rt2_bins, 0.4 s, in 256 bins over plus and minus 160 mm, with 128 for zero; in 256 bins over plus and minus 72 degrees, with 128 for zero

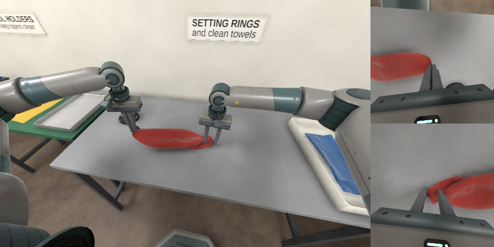R 564 -32 846, 0 -1 -100, 10 99 -1, 36. L 516 337 912, 0 0 -100, -21 98 0, 3. Base. Camera 137 17 1350, 72 13 -68, 18 -98 0

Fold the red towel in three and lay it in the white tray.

0 128 129 122 129 128 128 200 128 128 128 128 128 128 246 128 128 128
